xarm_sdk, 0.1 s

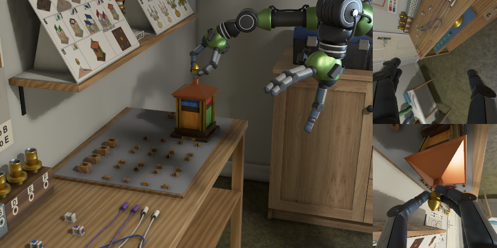R 628 -276 241, 52 32 -79, -72 66 -20, 13, tips 0 -18 145, 12 9 145, -12 16 147. L 461 419 354, 65 29 -71, -65 -29 -71, 126, tips 0 75 145, 12 -74 147, -12 -74 147. Base. Camera 735 1594 790, -3 -93 -37, -100 4 0
right.set_servo_cartesian([628.1, -276.3, 240.7, -165.7, 35.0, -124.1])
right.set_gripper_position(89)
right.move_thumb(0.0, -17.9, 144.9)
right.move_index(11.5, 8.7, 145.1)
right.move_middle(-11.5, 16.0, 146.7)
left.set_servo_cartesian([461.0, 418.8, 354.3, -135.1, -0.1, -66.0])
left.set_gripper_position(850)
left.move_thumb(0.0, 75.2, 145.4)
left.move_index(11.5, -74.1, 146.5)
left.move_middle(-11.5, -74.1, 146.5)
base.move(0.0, 0.0, 0.0)

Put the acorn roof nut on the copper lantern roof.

right.set_servo_cartesian([628.8, -274.7, 237.3, -165.5, 33.8, -123.9])
right.set_gripper_position(0)
right.move_thumb(0.0, -13.6, 143.6)
right.move_index(11.5, 8.5, 145.1)
right.move_middle(-11.5, 9.7, 144.3)
left.set_servo_cartesian([460.9, 419.0, 354.2, -135.2, -0.1, -66.0])
base.move(-0.2, 0.0, 0.0)
